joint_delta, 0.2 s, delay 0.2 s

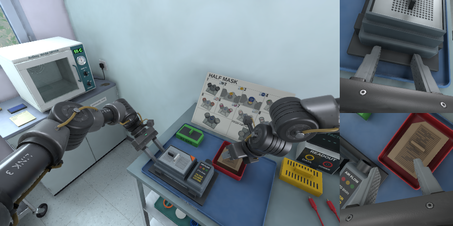R joints 109 33 -125 120 -47 -24 -29, 552 -196 980, 47 16 -87, 32 -95 0, 54. L joints 82 9 -126 40 -36 71 -152, 600 88 889, -39 -67 -64, -86 51 0, 49. Torso joints 770. Base. Camera 134 6 1479, 79 6 -61, 7 -100 0

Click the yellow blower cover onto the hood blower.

R498625501513404460617511 L495496496494503495498500 B500500500
